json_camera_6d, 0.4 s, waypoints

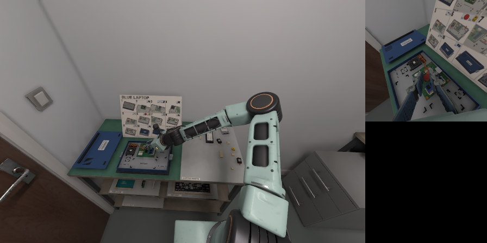R -208 140 808, -66 26 71, 45 -61 65, 19. Base. Head 2 43. Camera 753, 0 -73 -68
{"arm": {"position": [-0.208, 0.140, 0.808], "rotation": [-0.600, -0.747, -0.286, 0.455, -0.613, 0.646], "gripper": 0.019}, "base": [0.000, 0.000, 0.000], "head": [0.035, 0.751]}

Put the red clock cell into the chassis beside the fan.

{"arm": {"position": [-0.293, 0.169, 0.787], "rotation": [-0.663, -0.615, -0.427, 0.166, -0.677, 0.717], "gripper": 0.012}, "base": [0.000, 0.000, 0.000], "head": [0.037, 0.751]}
